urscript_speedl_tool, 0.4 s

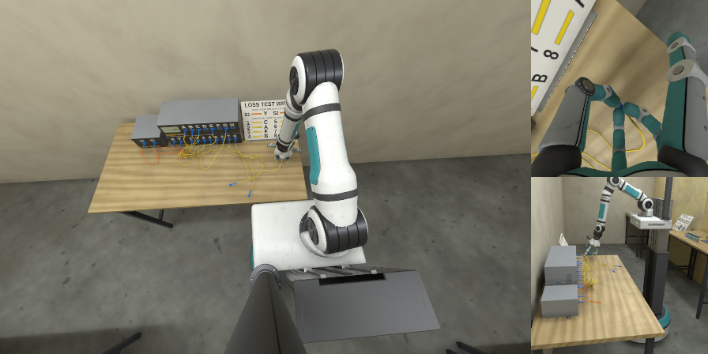R 107 899 562, 7 94 33, -19 34 -92, 9, tips 0 -12 131, 96 -31 142, 8 10 132, -8 10 132, -96 -31 142. Base. Camera 950, 0 91 41, 100 0 0

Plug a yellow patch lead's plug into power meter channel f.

speedl(in_tool([0.000, 0.000, 0.000, 0.00, 0.00, 0.00]), a=5)
rq_move(243)
set_thumb([0.000, 0.000, 0.002])
set_index([0.007, -0.004, -0.005])
set_middle([0.000, 0.001, 0.003])
set_ring([0.001, 0.003, 0.003])
set_little([-0.004, -0.004, -0.007])
set_base([0.000, 0.000, 0.000])
